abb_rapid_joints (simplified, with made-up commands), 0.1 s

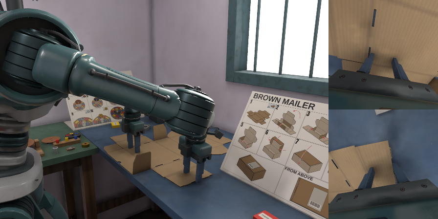R joints 67 29 -92 83 75 -71 49, 479 -116 17, -2 9 -100, 12 -99 -9, 51. L joints 65 47 -96 107 66 -73 72, 391 195 15, 0 0 -100, 12 -99 0, 50. Torso joints 443. Base. Camera 29 -802 451, 44 86 -25, 89 -46 -2
T_ROB_R: MoveAbsJ [67.2,29.3,-92.0,83.0,75.0,-71.3,48.6], v10, fine, tool0;
T_ROB_R: g_MoveTo 51.4;
T_ROB_L: MoveAbsJ [64.8,47.1,-95.8,107.0,65.5,-72.8,71.5], v10, fine, tool0;
T_ROB_L: g_MoveTo 50.1;
Set_torso [442.8];
Set_base [0.0,0.0,0.0];

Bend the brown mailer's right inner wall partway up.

T_ROB_R: MoveAbsJ [67.6,31.2,-89.5,85.1,78.0,-71.2,47.3], v100, fine, tool0;
T_ROB_R: g_MoveTo 50.5;
T_ROB_L: MoveAbsJ [64.6,46.7,-96.1,106.4,65.1,-72.7,71.6], v30, fine, tool0;
T_ROB_L: g_MoveTo 50.5;
Set_base [0.0,-0.1,0.0];
